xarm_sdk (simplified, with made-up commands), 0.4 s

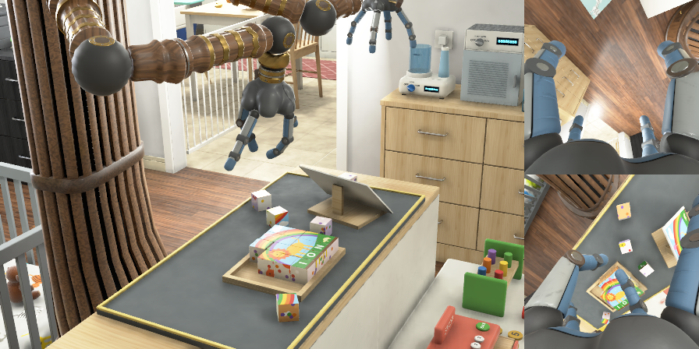R 531 -179 220, -19 7 -98, 97 -15 -20, 25, tips 0 -23 178, 145 0 158, 0 23 178, -141 0 162. L 575 757 288, 0 0 -100, 0 -100 0, 195, tips 0 110 179, 110 0 179, 0 -110 179, -110 0 179. Base. Camera 1180 -1656 801, -38 85 -37, 92 39 -4
right.set_servo_cartesian([530.5, -179.3, 220.3, -168.4, -2.5, 80.8])
right.set_gripper_position(111)
right.move_thumb(0.0, -22.5, 178.4)
right.move_index(145.3, 0.0, 158.1)
right.move_middle(0.2, 22.5, 178.0)
right.move_ring(-141.3, 0.1, 161.7)
left.set_servo_cartesian([574.9, 756.6, 288.1, 180.0, 0.1, 0.0])
left.set_gripper_position(850)
left.move_thumb(0.0, 109.7, 178.8)
left.move_index(109.8, 0.0, 178.8)
left.move_middle(0.0, -109.8, 178.8)
left.move_ring(-109.8, 0.0, 178.8)
base.move(0.0, 0.0, 0.0)

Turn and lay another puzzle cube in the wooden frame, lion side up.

right.set_servo_cartesian([530.0, -180.5, 220.5, -168.4, -2.6, 80.8])
right.set_gripper_position(205)
right.move_thumb(0.0, -33.5, 179.4)
right.move_index(146.2, 0.0, 157.0)
right.move_middle(0.2, 33.5, 179.0)
right.move_ring(-146.3, 0.1, 157.0)
left.set_servo_cartesian([574.3, 755.4, 289.2, 180.0, 0.2, 0.0])
base.move(0.1, 0.1, 0.0)
